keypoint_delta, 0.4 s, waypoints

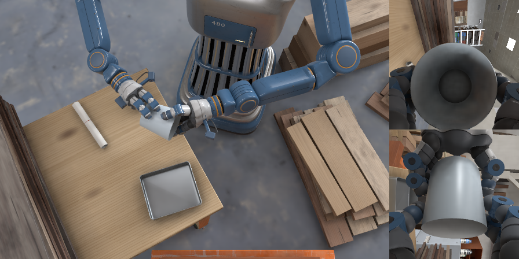R -126 1021 372, 67 0 -74, -1 -100 0, 69, tips 0 -47 116, 15 45 117, -15 45 117. L -74 1021 352, -94 0 -34, 0 -100 0, 80, tips 0 52 116, 15 -51 117, -15 -50 117. Camera 2056, -1 95 31, 100 1 0

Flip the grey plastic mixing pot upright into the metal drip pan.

R493500504501503499501494499t500499500i500501500m500501500 L504500497500517500500484500t500491500i500508500m500506500
